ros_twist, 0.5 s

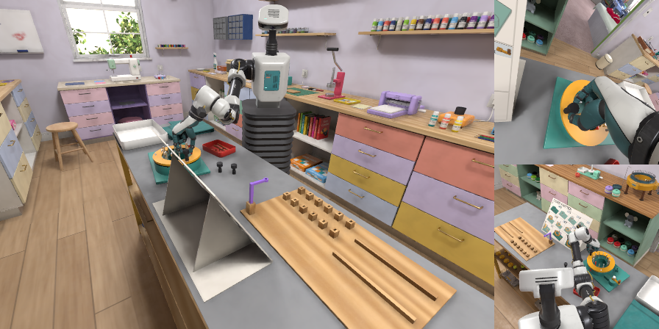R 608 -420 118, 2 3 -100, 5 -100 -3, 12, tips 14 27 124, 15 62 125, 7 45 63, -10 43 56, -22 42 51. Base. Camera 1486 -239 504, -89 7 -46, 7 100 1

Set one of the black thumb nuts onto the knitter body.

twist: {linear: {x: -0.001, y: 0.000, z: 0.004}, angular: {x: -0.01, y: -0.01, z: -0.39}}
gripper: {position: 0.000}
thumb: {thumb_x: -0.004, thumb_y: -0.012, thumb_z: 0.005}
index: {index_x: -0.004, index_y: 0.015, index_z: 0.006}
middle: {middle_x: 0.000, middle_y: 0.000, middle_z: 0.000}
ring: {ring_x: 0.000, ring_y: 0.000, ring_z: 0.000}
little: {little_x: 0.000, little_y: 0.000, little_z: 0.000}
cmd_vel: {linear: {x: 0.000, y: 0.000}, angular: {z: 0.000}}
